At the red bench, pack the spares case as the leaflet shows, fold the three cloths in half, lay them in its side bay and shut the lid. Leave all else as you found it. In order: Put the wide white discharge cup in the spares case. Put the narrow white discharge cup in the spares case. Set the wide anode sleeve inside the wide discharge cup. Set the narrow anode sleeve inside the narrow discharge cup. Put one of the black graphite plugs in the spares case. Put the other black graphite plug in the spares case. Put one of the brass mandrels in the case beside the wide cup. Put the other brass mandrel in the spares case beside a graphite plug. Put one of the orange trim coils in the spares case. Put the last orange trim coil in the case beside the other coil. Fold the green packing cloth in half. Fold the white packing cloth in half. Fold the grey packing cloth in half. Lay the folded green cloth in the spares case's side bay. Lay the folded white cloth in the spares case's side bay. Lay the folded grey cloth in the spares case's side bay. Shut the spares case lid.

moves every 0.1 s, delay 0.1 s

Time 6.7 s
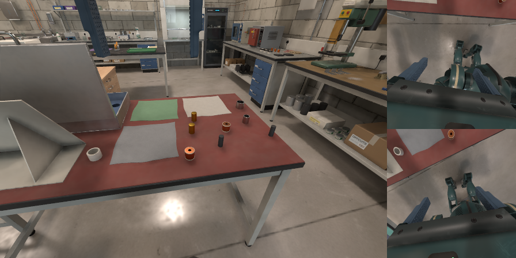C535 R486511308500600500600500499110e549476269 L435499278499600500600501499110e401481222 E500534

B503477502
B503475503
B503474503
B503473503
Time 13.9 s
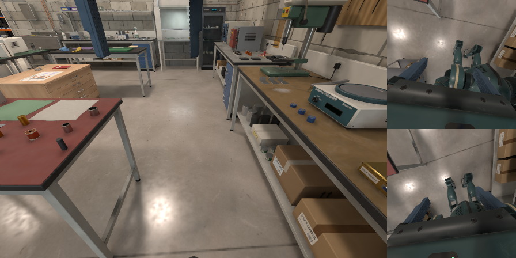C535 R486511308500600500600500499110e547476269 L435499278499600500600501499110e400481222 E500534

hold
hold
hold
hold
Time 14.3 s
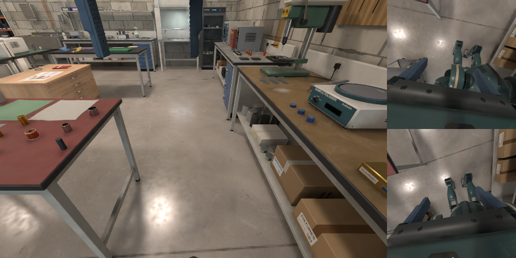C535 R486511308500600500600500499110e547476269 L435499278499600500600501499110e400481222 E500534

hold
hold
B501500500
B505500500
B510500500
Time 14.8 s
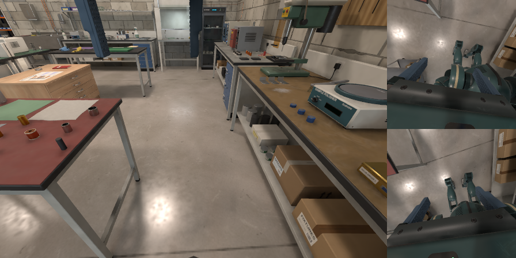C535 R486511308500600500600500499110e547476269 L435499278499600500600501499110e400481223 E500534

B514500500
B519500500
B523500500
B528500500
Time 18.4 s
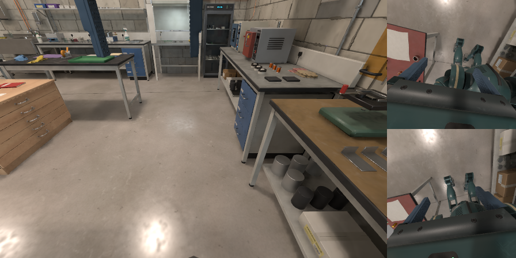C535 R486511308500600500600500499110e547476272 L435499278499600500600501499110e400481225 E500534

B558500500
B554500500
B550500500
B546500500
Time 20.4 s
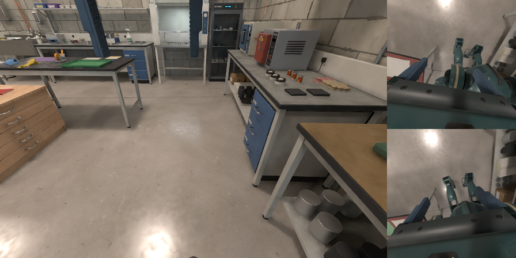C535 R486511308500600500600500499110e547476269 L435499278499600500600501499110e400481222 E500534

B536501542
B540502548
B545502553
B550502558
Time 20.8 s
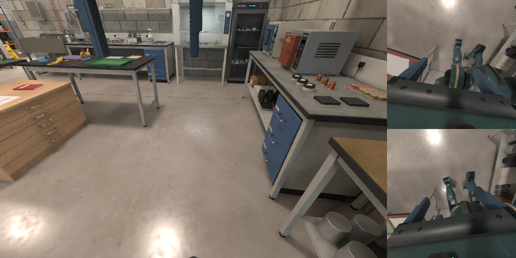C535 R486511308500600500600500499110e546476272 L435499278499600500600501499110e400481223 E500534

B554503564
B558504569
B562505574
B565505577
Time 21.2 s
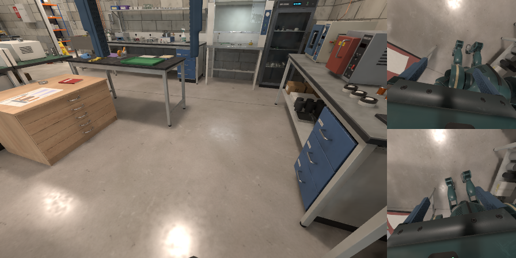C535 R486511308500600500600500499110e546476274 L435499278499600500600501499110e400481223 E500534

B567505580
B569505581
B571505584
B572506586
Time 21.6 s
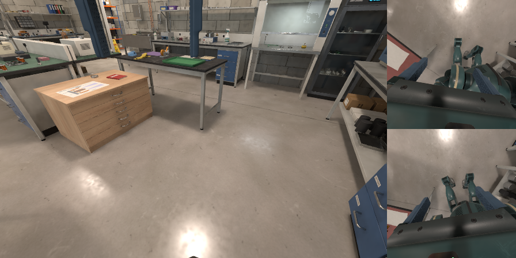C535 R486511308500600500600500499110e547476269 L435499278499600500600501499110e400481222 E500534

B573506587
B574506588
B574506588
B573506586
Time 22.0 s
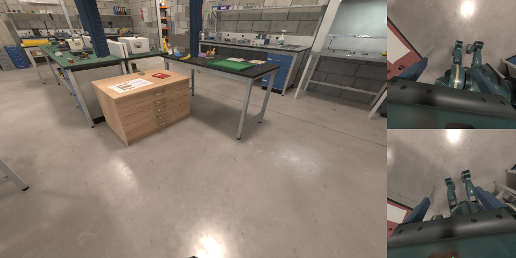C535 R486511308500600500600500499110e546476274 L435499278499600500600501499110e400481223 E500534

B571505584
B569505583
B567505580
B565505577
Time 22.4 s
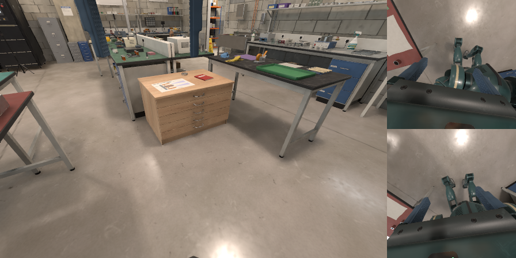C535 R486511308500600499600500499110e547476269 L435499278499600500600501499110e400481222 E500534

B562504573
B558504569
B555503565
B550503559
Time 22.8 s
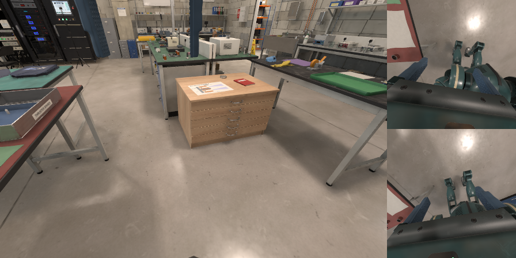C535 R486511308500600499600500499110e547476269 L435499278499600500600501499110e400481222 E500534

B546502554
B541502549
B536501543
B531501537
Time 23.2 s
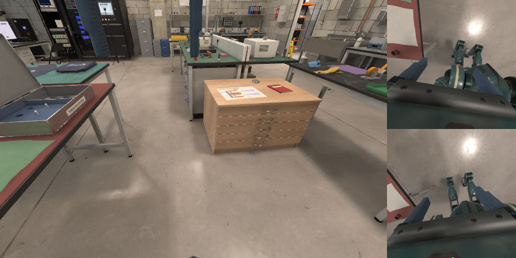C535 R486511308500600499600500499110e547476268 L435499278499600500600501499110e400481222 E500534

B525501529
B519500522
B513500516
B507500509
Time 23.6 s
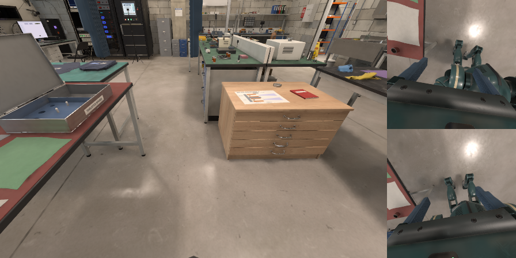C535 R486511308500600499600500499110e547476269 L435499278499600500600501499110e400481222 E500534

hold
B502498503
B505495508
B510492514
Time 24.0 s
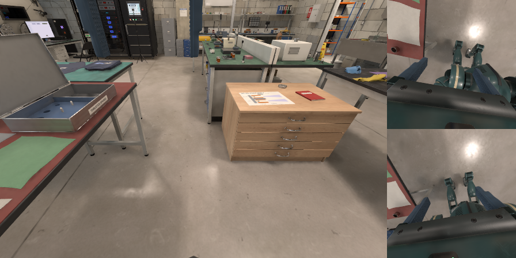C535 R486511308500600500600500499110e548476269 L435499278499600500600501499110e400481222 E500534

B513489519
B516487523
B519485527
B522483531
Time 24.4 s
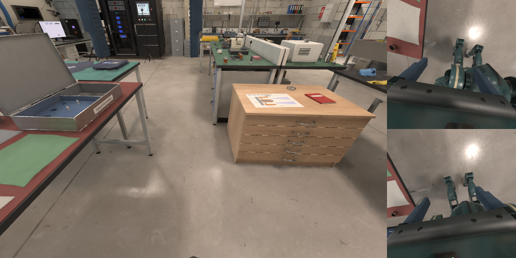C535 R486511308500600500600500499110e548476270 L435499278499600500600501499110e401481222 E500534

B525480536
B527478541
B530475545
B533474548
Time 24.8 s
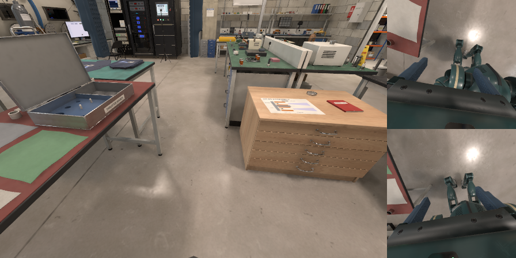C535 R486511308500600500600500499110e548476271 L435499278499600500600501499110e402481222 E500534

B536472551
B538471555
B540469557
B542468560
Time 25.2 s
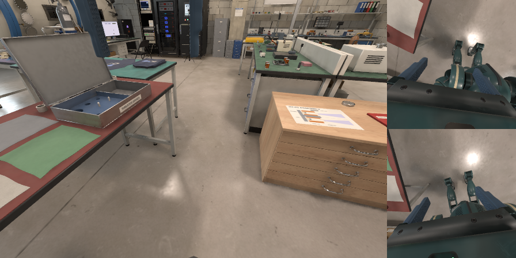C535 R486511308500600500600500499110e548476272 L435499278499600500600501499110e402481222 E500534

B544466563
B545465565
B547464568
B548464569
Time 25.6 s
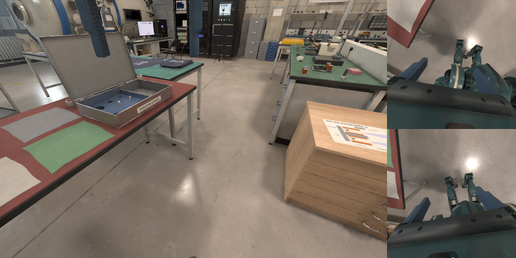C535 R486511308500600500600500499110e548476272 L435499278499600500600501499110e402481222 E500534

B549463571
B549463570
B550462572
B551462572
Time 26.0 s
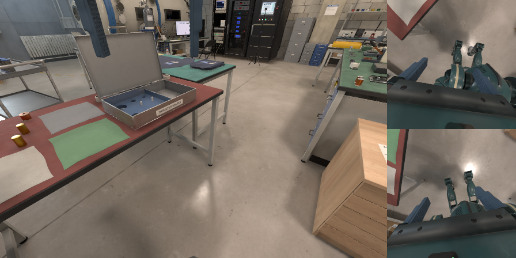C535 R486511308500600500600500499110e548476273 L435499278499600500600501499110e402481222 E500534

B550462571
B550462572
B549463571
B549463570
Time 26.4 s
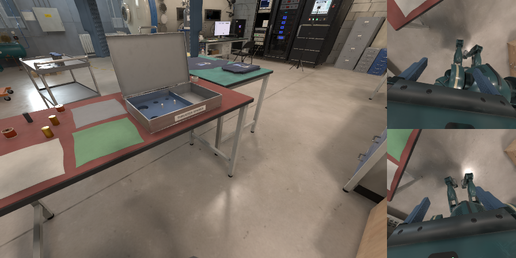C535 R486511308500600500600500499110e547476269 L435499278499600500600501499110e400481222 E500534

B548463568
B546465566
B545465565
B543467562
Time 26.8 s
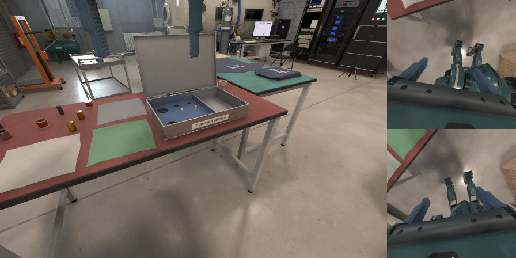C535 R486511308500600500600500499110e548476272 L435499278499600500600501499110e402481222 E500534

B541468560
B540469558
B537471554
B536472551
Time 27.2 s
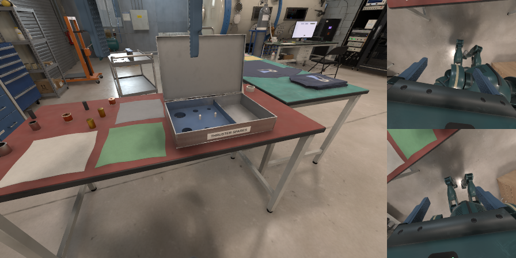C535 R486511308500600500600500499110e548476271 L435499278499600500600501499110e402481222 E500534

B533474547
B530476544
B527478540
B524481535
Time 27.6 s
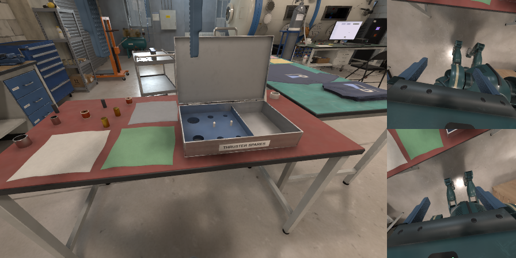C535 R486511308500600499600500499110e548476271 L435499278499600500600501499110e401481222 E500534

B521483531
B518485527
B515487522
B512490517
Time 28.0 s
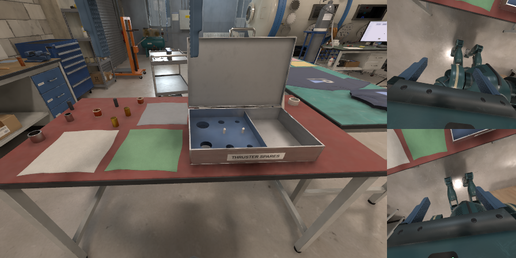C535 R486511308500600499600500499110e547476269 L435499278499600500600501499110e400481222 E500534

B508493513
B505496508
hold
hold
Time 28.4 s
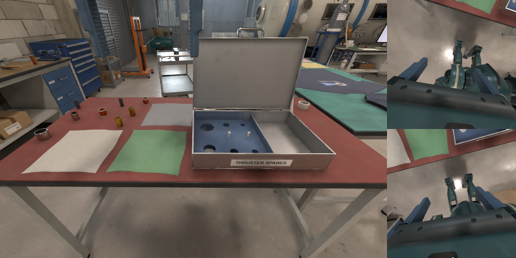C535 R486511308500600500600500499110e547476269 L435499278499600500600501499110e400481222 E500534

hold
hold
hold
hold
B500499501
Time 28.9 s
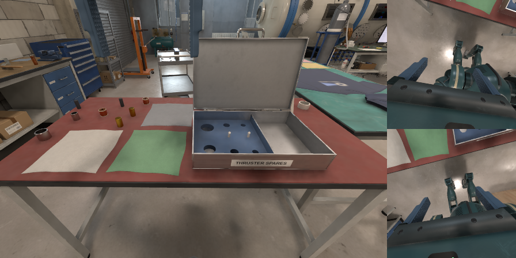C535 R486511308500600500600500499110e547476269 L435499278499600500600501499110e400481222 E500534

B501496503
B502492505
B503489507
B503487509
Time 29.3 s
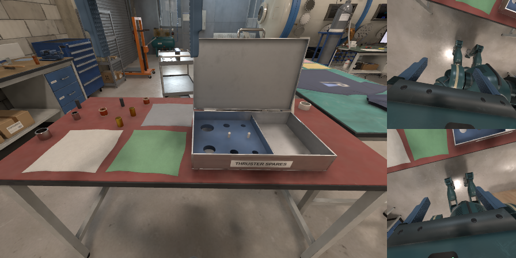C535 R486511308500600500600500499110e547476269 L435499278499600500600501499110e400481222 E500534

B504484511
B504481512
B505478514
B506476516
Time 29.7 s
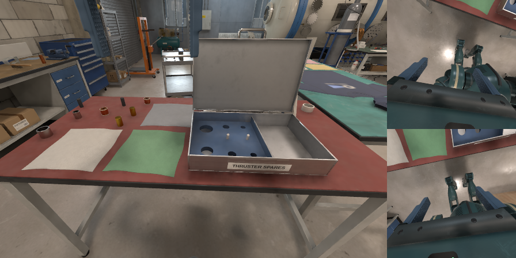C535 R486511308500600500600500499110e547476269 L435499278499600500600501499110e400481222 E500534

B507473518
B507471520
B507469521
B508467522
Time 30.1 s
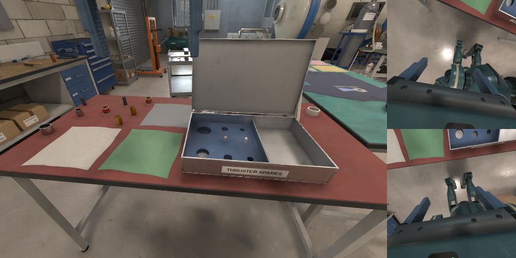C535 R486511308500600500600500499110e547476269 L435499278499600500600501499110e400481222 E500534

B509466523
B509464524
B510462525
B510461526
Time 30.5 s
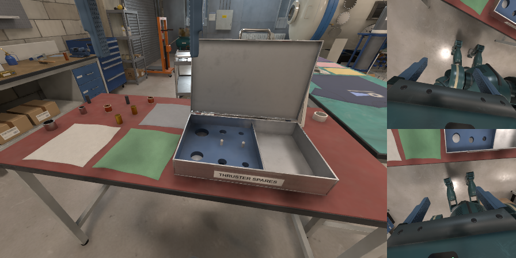C535 R486511308500600500600500499110e546476268 L435499278499600500600501499110e398481223 E500534

B510461527
B510461527
B510460527
B510460527
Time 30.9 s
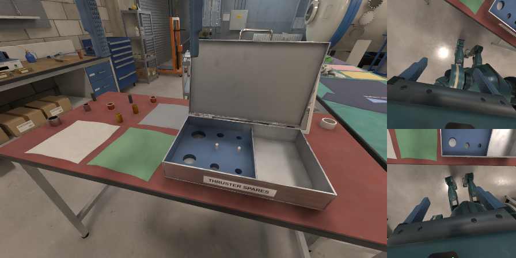C535 R486511308500600500600500499110e547476269 L435499278499600500600501499110e400481222 E500534

B510459527
B510460527
B510461526
B510462526
